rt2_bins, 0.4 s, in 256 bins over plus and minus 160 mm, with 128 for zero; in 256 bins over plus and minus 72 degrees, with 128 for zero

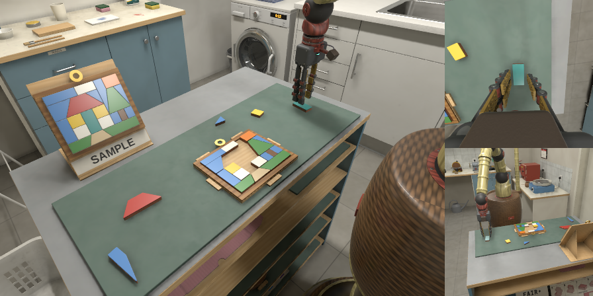R 487 -324 60, 0 0 -100, -31 -95 0, 40. Camera 205 543 545, 46 -62 -63, -82 -57 -4

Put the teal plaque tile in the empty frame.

0 128 128 123 128 128 128 179
